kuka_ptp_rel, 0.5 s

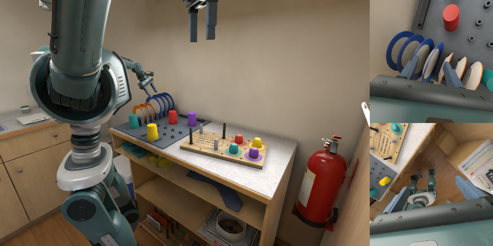R joints 157 39 -121 94 -41 104 -133, 359 -208 1375, 0 0 -100, 0 -100 0, 110. L joints 48 116 -73 98 116 -41 -77, 316 631 1052, 46 3 -89, -69 -62 -38, 58. Torso joints 490. Base. Camera 168 -700 1341, 26 89 -37, 96 -29 -2

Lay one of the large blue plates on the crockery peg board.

R: PTP_REL {A1 -0.06, A2 0.08, A3 -0.04, A4 -0.04, A5 -0.07, A6 0.01, A7 -0.11}
L: PTP_REL {A1 -0.10, A2 0.00, A3 0.14, A4 0.10, A5 -0.14, A6 0.00, A7 0.21}
SET_base({forward -31.3, left 45.1, turn_left 0.11})
